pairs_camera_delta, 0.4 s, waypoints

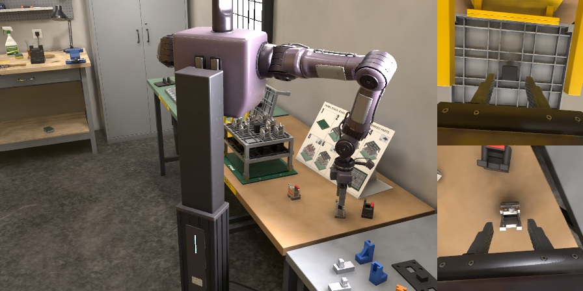R 448 191 1588, 1 91 40, -15 40 -90, 56. L 157 -235 2290, 83 31 47, -34 -38 86, 50. Base. Camera 906, -2 -91 -41

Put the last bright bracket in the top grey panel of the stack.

R: position x=+0 y=+51 z=+21 rotation rx=+0.3 ry=+1.7 rz=+0.5 | L: position x=+0 y=+0 z=+0 rotation rx=-0.1 ry=+0.0 rz=-0.1 | base forward=+0 left=+0 turn_left=+0.0
